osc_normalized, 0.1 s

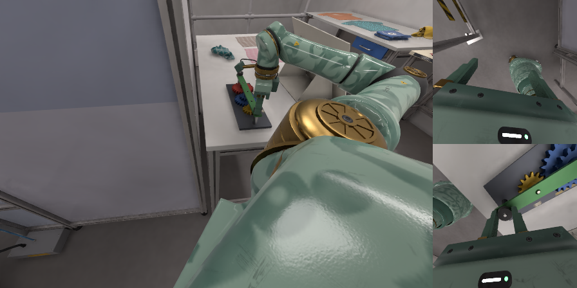R 236 -568 936, -1 -1 -100, 25 -97 1, 29. L 410 389 999, 1 0 -100, 0 -100 0, 110. Base. Head -62 48. Camera 143 -70 1279, 31 -59 -74, -88 -47 0

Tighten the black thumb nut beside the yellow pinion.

[0.000, 0.000, 0.000, 0.000, 0.000, 0.000, 0.72, 0.000, 0.000, 0.000, 0.000, 0.000, 0.000, -1.00, 0.000, 0.000, 0.000, 0.000, 0.000]
